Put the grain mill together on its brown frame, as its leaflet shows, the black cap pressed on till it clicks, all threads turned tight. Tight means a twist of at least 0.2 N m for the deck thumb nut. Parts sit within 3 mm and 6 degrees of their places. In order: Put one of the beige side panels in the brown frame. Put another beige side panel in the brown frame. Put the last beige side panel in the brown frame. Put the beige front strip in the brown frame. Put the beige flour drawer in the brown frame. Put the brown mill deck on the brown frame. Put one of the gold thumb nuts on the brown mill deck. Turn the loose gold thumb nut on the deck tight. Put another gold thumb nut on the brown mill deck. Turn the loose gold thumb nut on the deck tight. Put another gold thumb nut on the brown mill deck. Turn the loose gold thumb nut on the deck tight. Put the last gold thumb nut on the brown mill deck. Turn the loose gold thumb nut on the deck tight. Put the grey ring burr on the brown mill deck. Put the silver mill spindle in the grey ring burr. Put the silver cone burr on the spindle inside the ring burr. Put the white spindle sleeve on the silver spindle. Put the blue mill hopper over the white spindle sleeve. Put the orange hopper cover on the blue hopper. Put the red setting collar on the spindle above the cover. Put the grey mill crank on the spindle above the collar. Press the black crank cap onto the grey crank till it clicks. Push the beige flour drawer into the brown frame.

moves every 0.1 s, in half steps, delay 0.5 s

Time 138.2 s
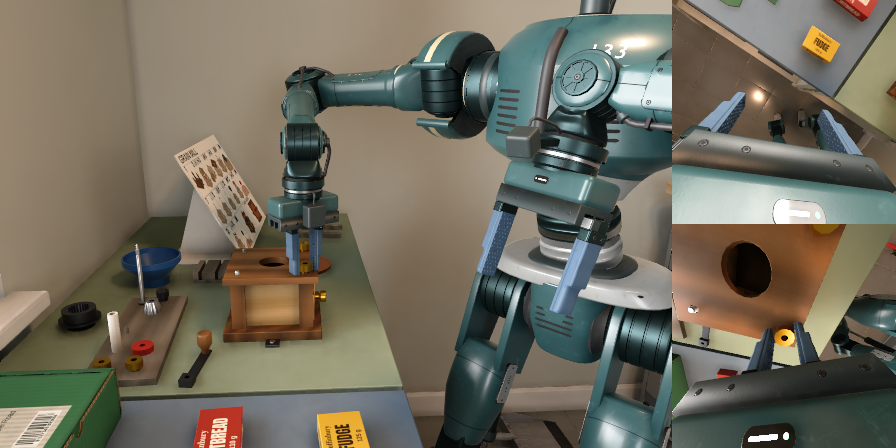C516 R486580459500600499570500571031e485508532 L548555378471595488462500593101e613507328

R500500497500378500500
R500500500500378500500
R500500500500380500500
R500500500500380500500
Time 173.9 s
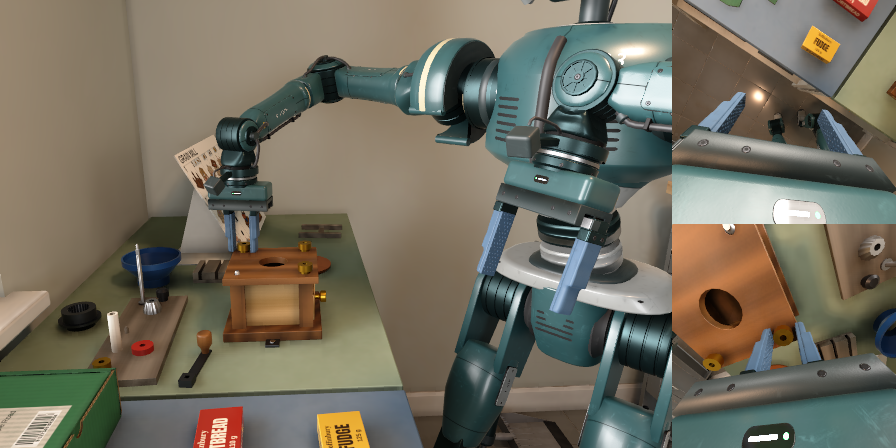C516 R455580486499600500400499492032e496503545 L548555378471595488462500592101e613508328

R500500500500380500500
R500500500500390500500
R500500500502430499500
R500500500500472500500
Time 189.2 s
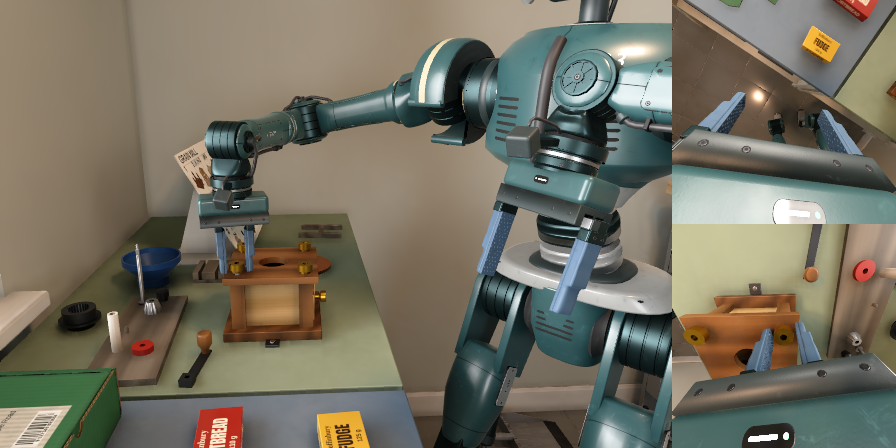C516 R457579457500600500411499454032e484523527 L548555378471595488462500592101e613508328

R500498500500382500500
R500500500500388500500
R500500500501428502500
hold
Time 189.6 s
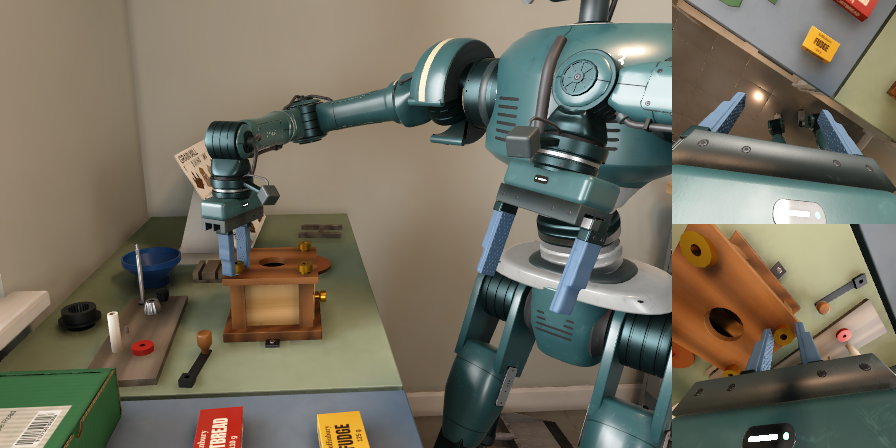C516 R457579457500600499490499401032e484523527 L548555378471595488462500593101e613508328

R500500500500496500500
hold
hold
R500500500500516500483
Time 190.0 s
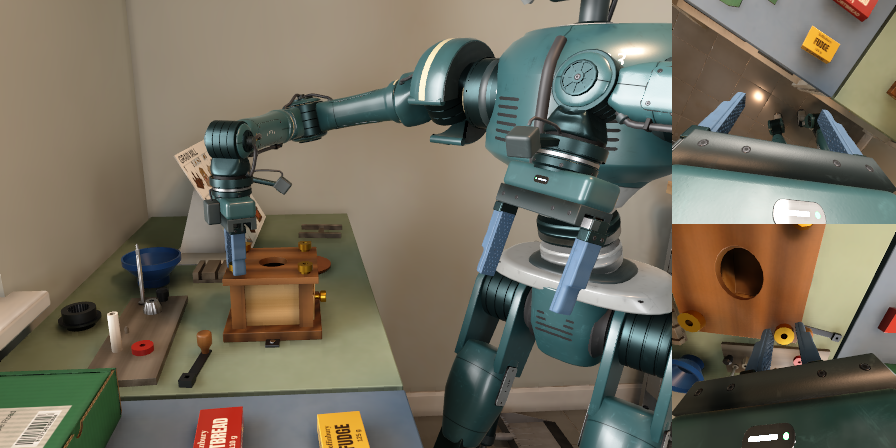C516 R457579457499600499559500419032e484522527 L548555378471595488462500593101e613508328

R500500500500536500500
R500500500500570500500
R500500500500600500500e499496498
R500500500500616500500
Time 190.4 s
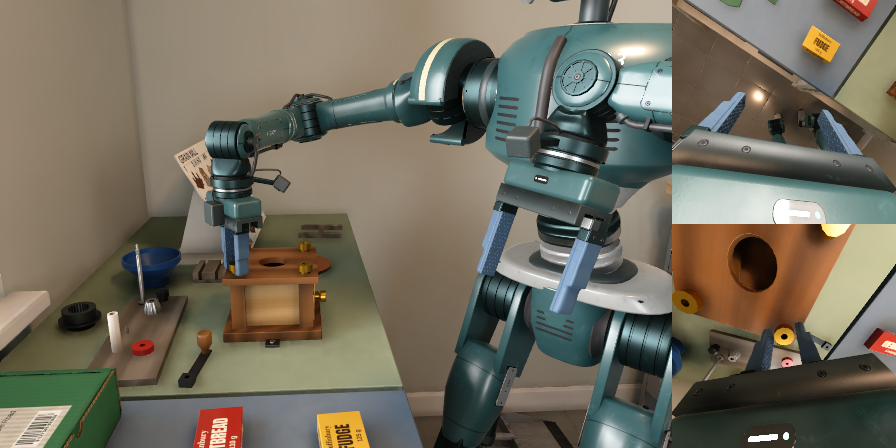C516 R457579457499600499561500420032e484522527 L548555378471595488462500593101e613508328

R500500500500620500500
R500500500500620500500
R500500500500620500500
R500500500500620500500
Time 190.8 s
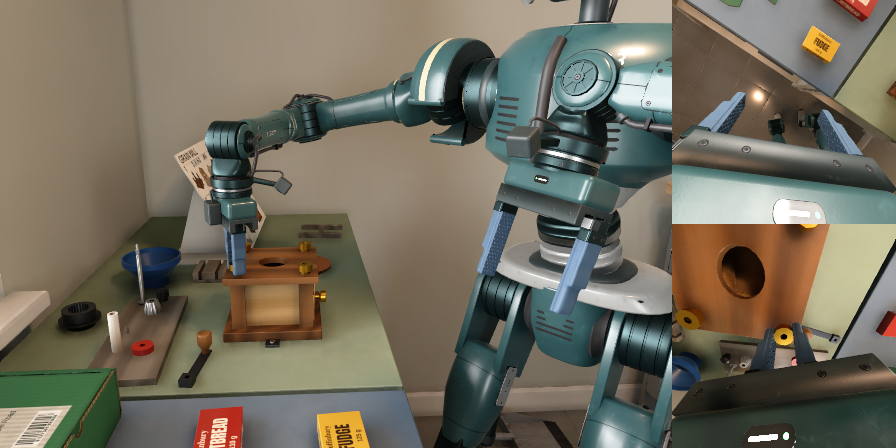C516 R457579457499600500527500404024e484522527 L548555378471595488462500592101e613508328

R500500500498620501500
R499500498498620501500
R499500498500620500500
R499500498500620500500
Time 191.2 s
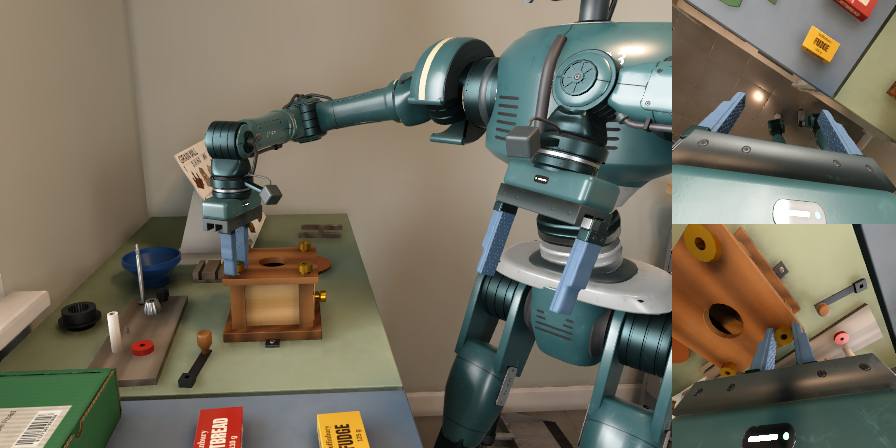C516 R457579457500600500444500417024e484523527 L548555378471595488462500593101e613508328

R499500498498620501500
R499500498500620503500
R499500498500620503500
R499500498498620501500
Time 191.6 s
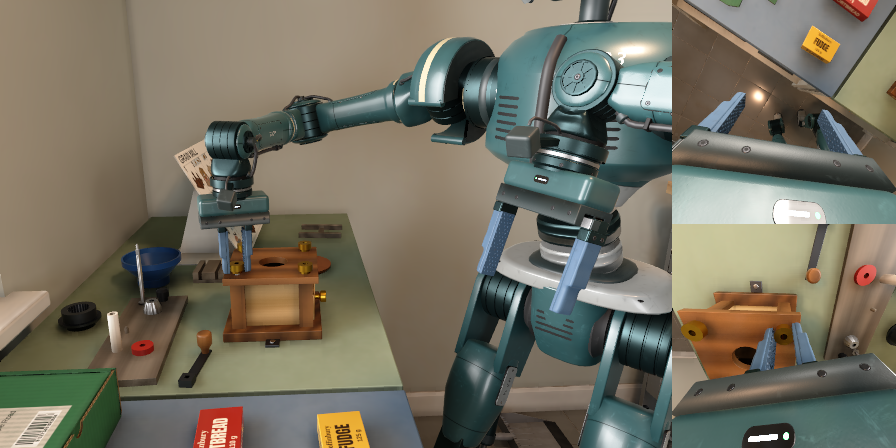C516 R457579457500600500400500501024e484524527 L548555378471595488462500593101e613508328

R499500498500620500500
R497500500500620500500e498498497
R497500500498620501500
R497500500501620502500
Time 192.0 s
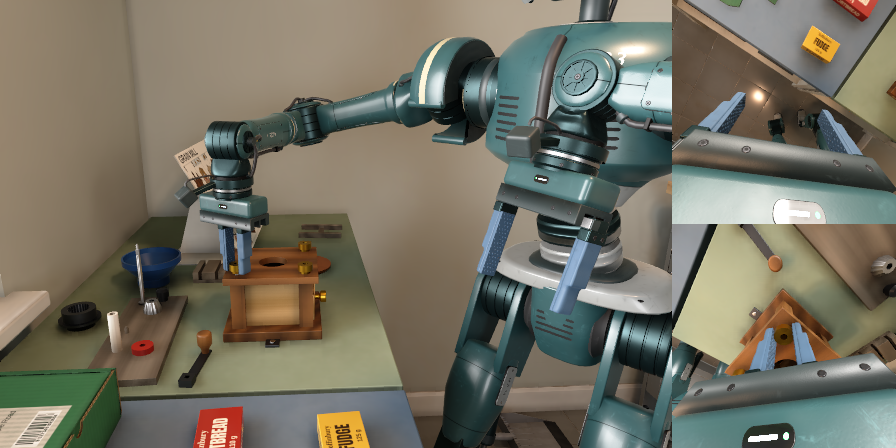C516 R457579457500600500437500577024e484524527 L548555378471595488462500592101e613508328

R497500500500620500500
R499500498498620501500
R500500500500620500500
R500500500500620500500
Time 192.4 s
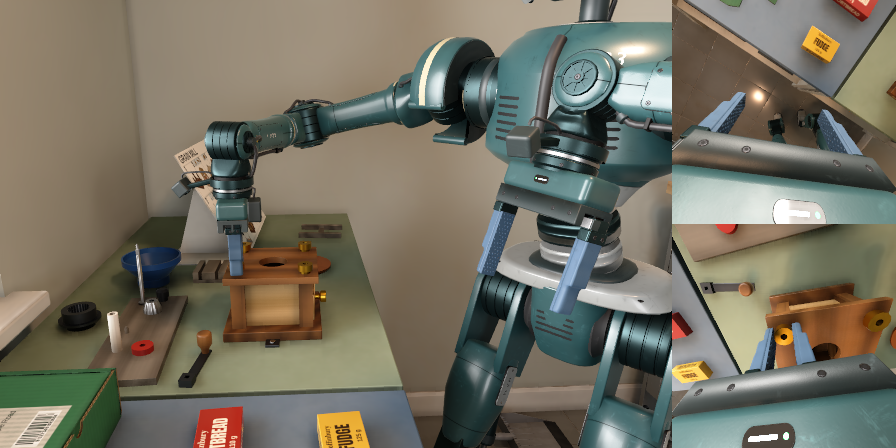C516 R457579457500600500508500600023e484525527 L548555378471595488462500592101e613508328

R500500500500612503500
R500500500500572500500
R499500498500528500500
hold
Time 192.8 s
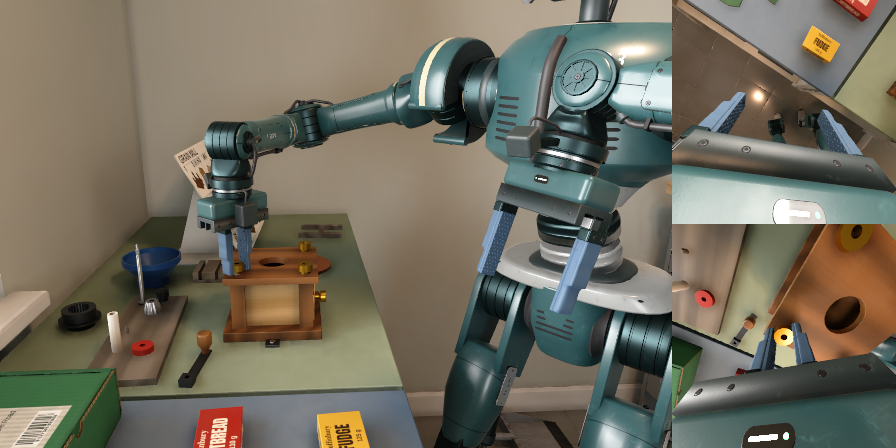C516 R457579457500600500588500548023e484526527 L548555378471595488462500592101e613508328

hold
R500500500500450500510
R500500500500402500508
R500500500500380500500
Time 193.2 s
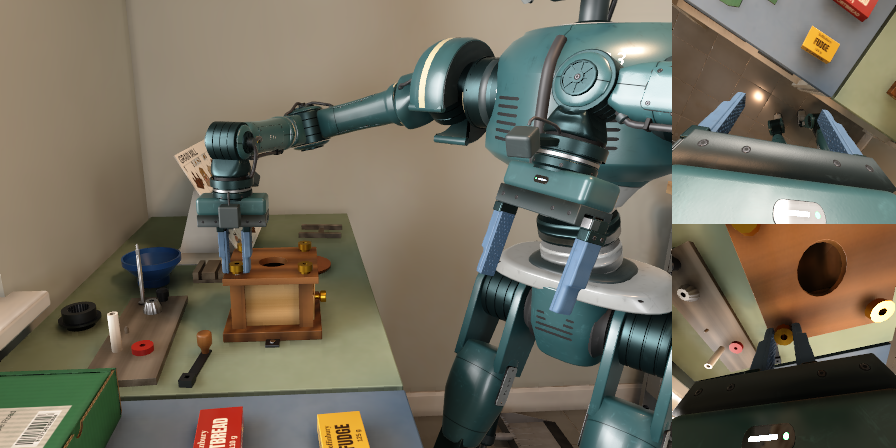C516 R457580457500600500600500496023e485527527 L548555378471595488462500592101e613508328

R500500500500378500500
R500500500500378500500
R500500500500380500500
R498500501500380500500
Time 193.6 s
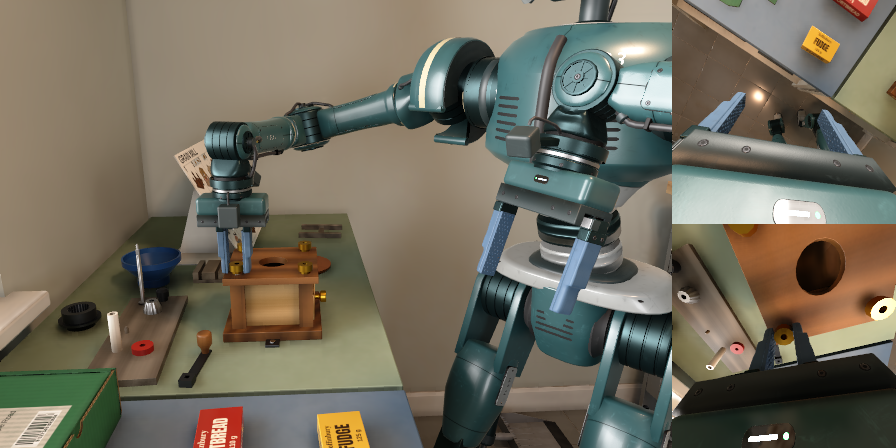C516 R457580457500600500595500530033e485526527 L548555378471595488462500592101e613508328

R500500500500378500500
R500500500500378500500
R500500500500380500500
R500500500501380502500
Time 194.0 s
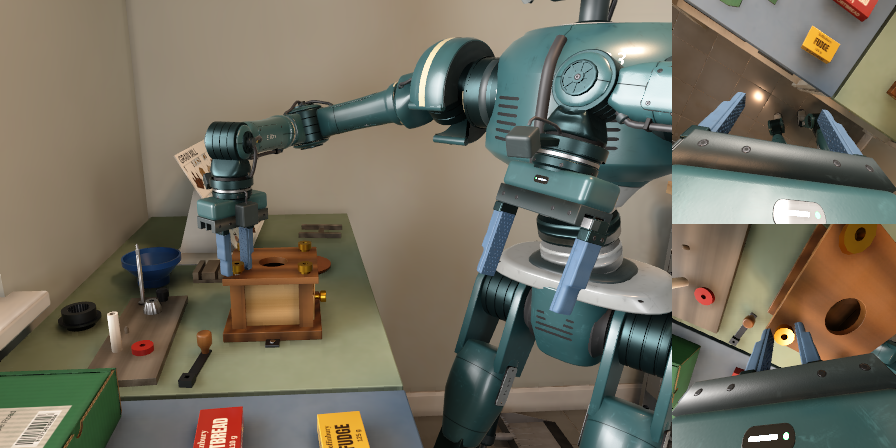C516 R457579457500600500547500588031e484525527 L548555378471595488462500593101e613508328

R500500500500378500500
R500500500500378500500
R498500501500380500500
R500500500500380500500
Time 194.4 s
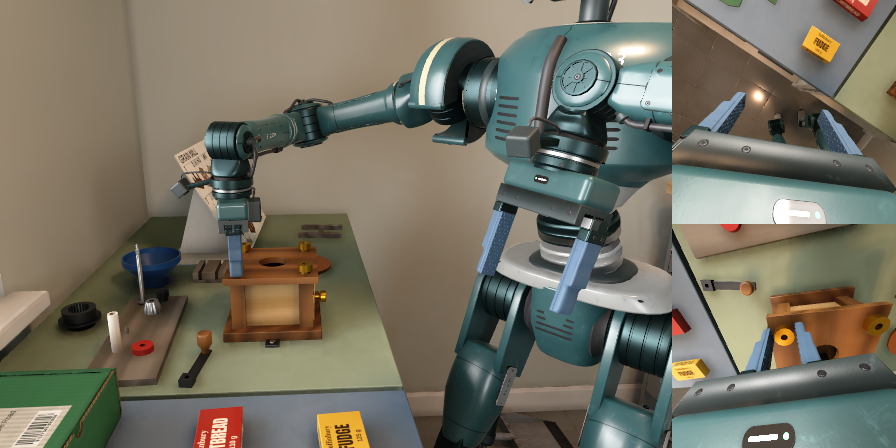C516 R457579457500600500462500592031e484524527 L548555378471595488462500592101e613508328

R500500500502378499500
R500500500502378499500
R500500500500380500500
R500500500500380500500
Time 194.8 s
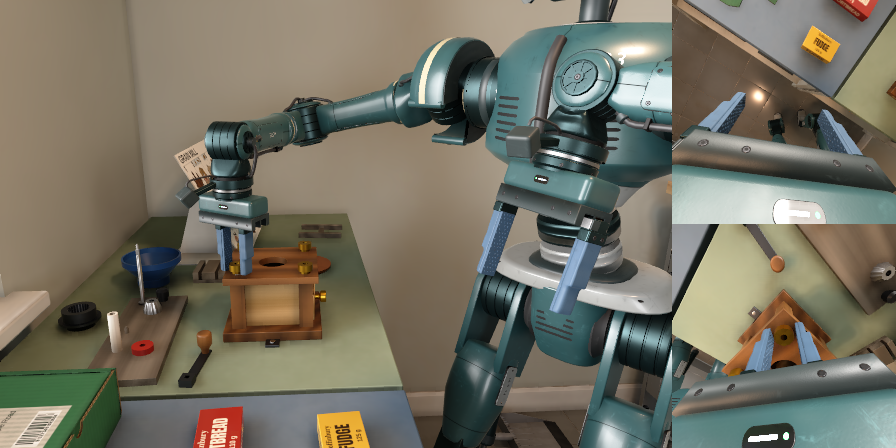C516 R457579457499600499402500518031e484524527 L548555378471595488462500592101e613508328

R500500500500378500500
R500500500502378499500
R500500500502380499500
R500500500500380500500
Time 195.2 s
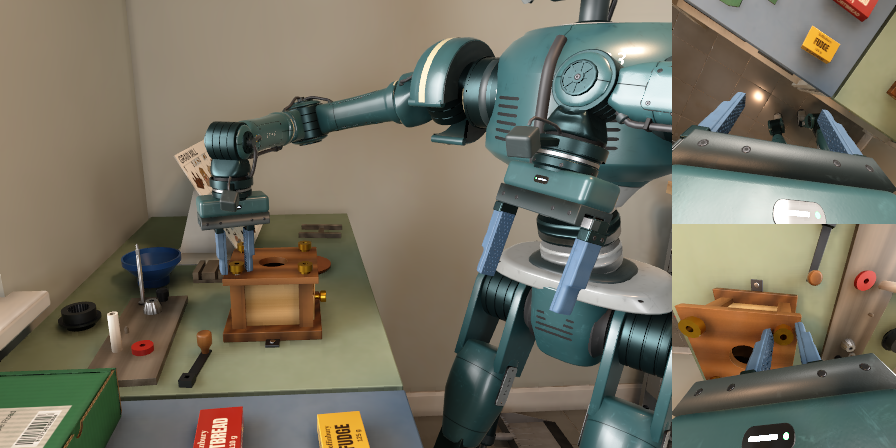C516 R457580457500600500424500435031e484523527 L548555378471595488462500592101e613508328

R500500500500378500500
R500500500500378500500
R500500500500386500500
R500500500500428500500
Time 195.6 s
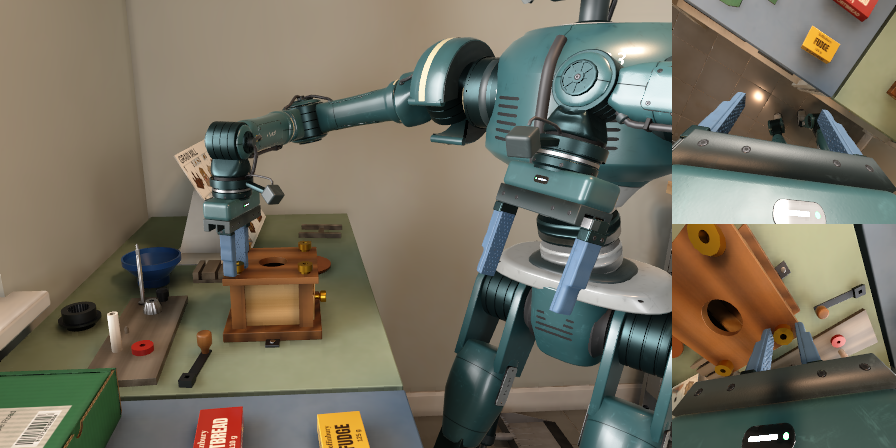C516 R457580457500600500491500400031e484523527 L548555378471595488462500592101e613508328

hold
hold
hold
R500500500500514500484
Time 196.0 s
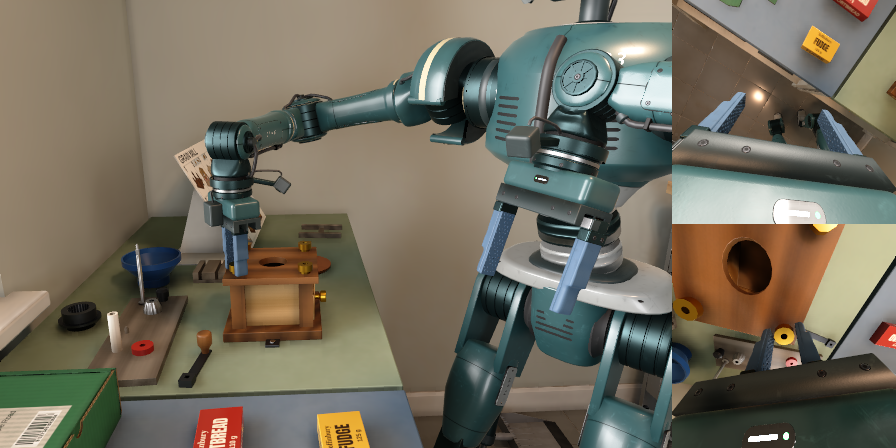C516 R457580457499600499578500437031e484522527 L548555378471595488462500592101e613508328

R500500500500534500500
R500500500500568500500
R500500500500600500500e498496497
R500500500500616500500
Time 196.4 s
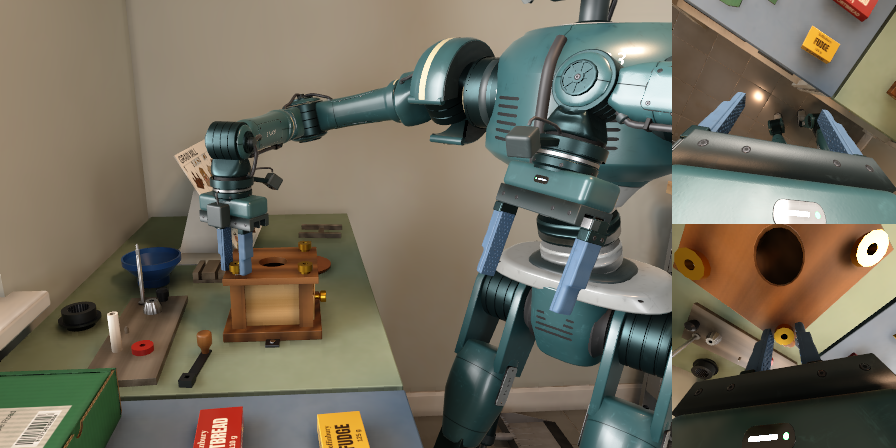C516 R457579457499600499584500446031e484522527 L548555378471595488462500592101e613508328

R500500500500618500500
R500500500500618500500
R500500500498618501500
R500500500498618501500
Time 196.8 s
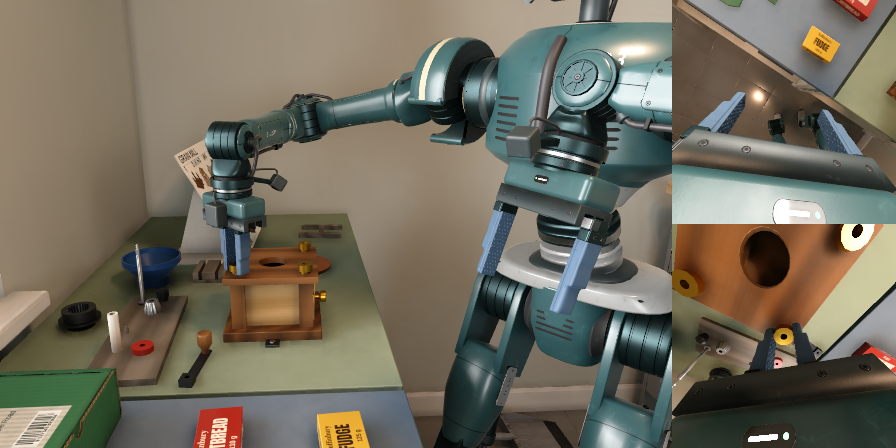C516 R457579457500600500560500420024e484522527 L548555378471595488462500593101e613508328

R500500500500618500500
R500500500500618500500
R499500498500618500500
R499500498500618500490
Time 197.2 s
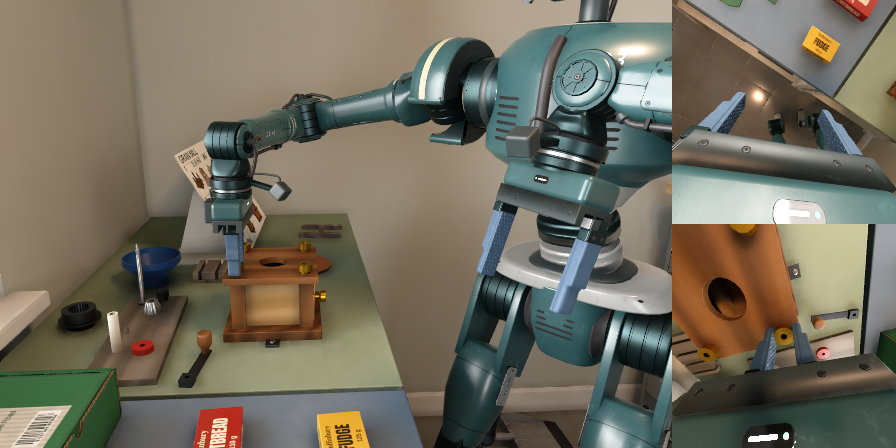C516 R457580457500600500478500402024e484522527 L548555378471595488462500593101e613508328

R499500498498618501500
R499500498498618501500
R499500498498618501500
R499500498498620501500
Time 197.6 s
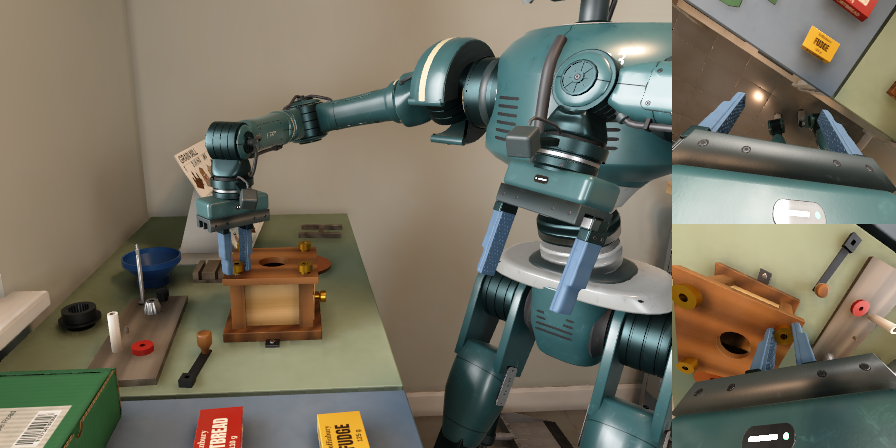C516 R457580457500600500407500463023e484523527 L548555378471595488462500593101e613508328

R499500498498618501500
R499500498500618503500
R499500498501618502500e499500498
R497500500501618502500
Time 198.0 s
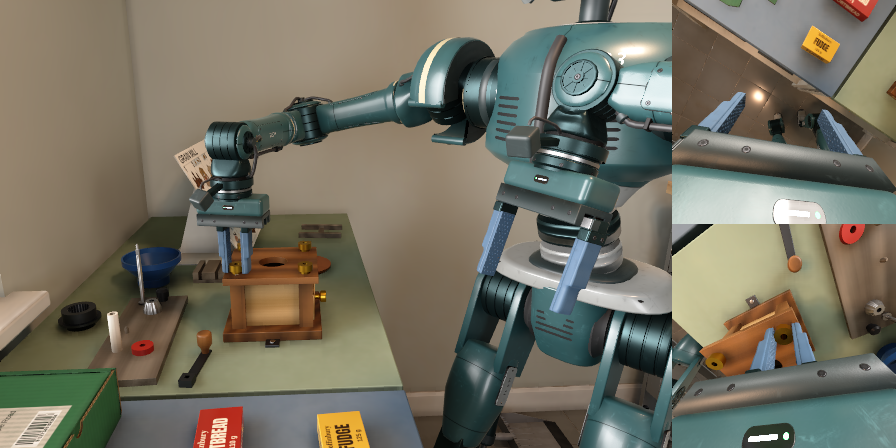C516 R457580457500600500407500536023e484524527 L548555378471595488462500593101e613508328

R497500500500618503500
R497500500501618502500
R497500500501620502500
R497500500501620502500
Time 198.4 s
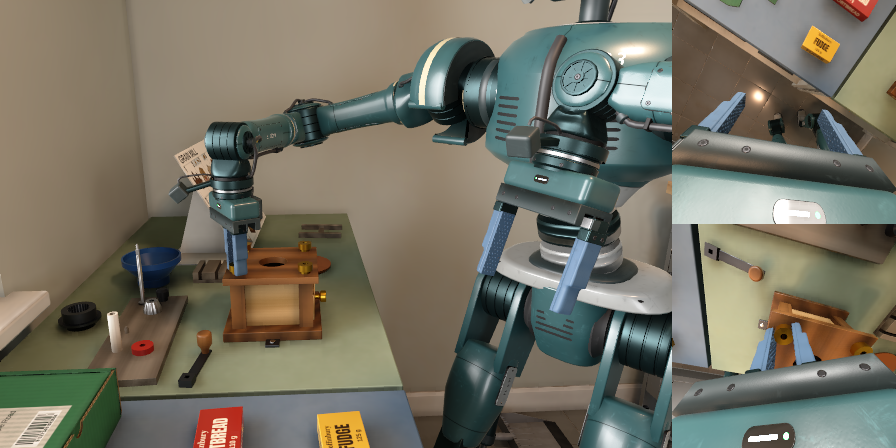C516 R457580457500600500467500595023e484525527 L548555378471595488462500593101e613508328

R498500501500618500500
R498500501501618502500
R498500501501610502500
R498500501500570500500
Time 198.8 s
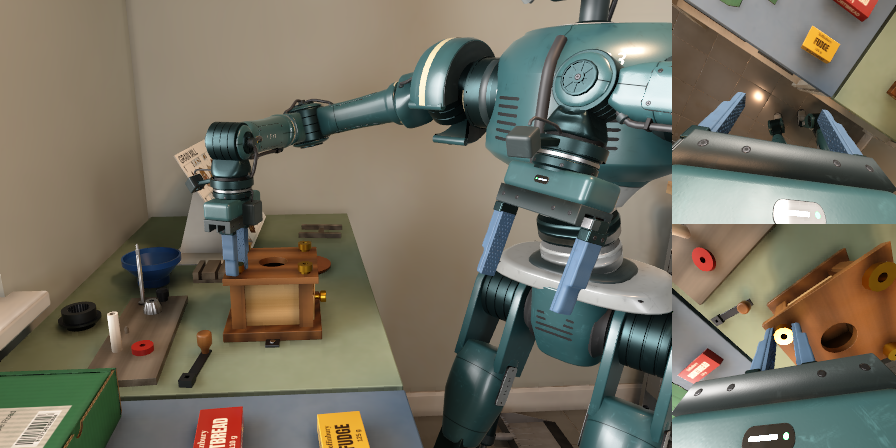C516 R457580457500600500551500586023e484526527 L548555378471595488462500592101e613508328

R498500501500528500500
hold
hold
R498500501500450500510
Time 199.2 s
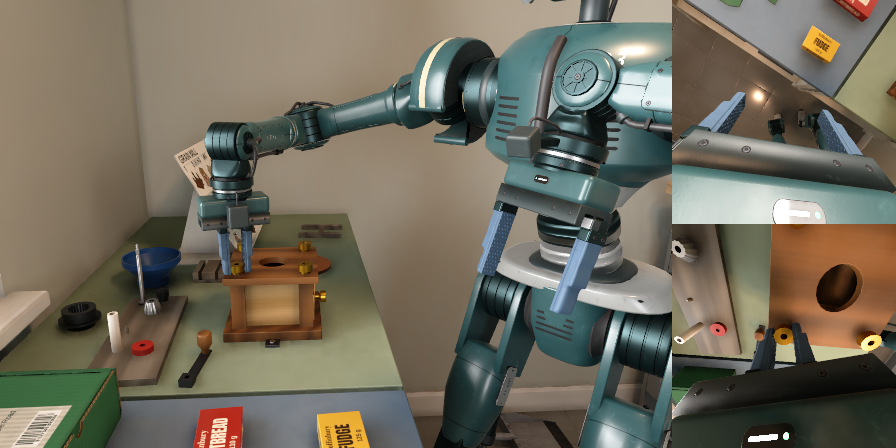C516 R457580457500600500600500509023e485527526 L548555378471595488462500592101e613508328

R498500501500400500508
R500500500500380500500
R502500499500380500500
R500500500500378500500
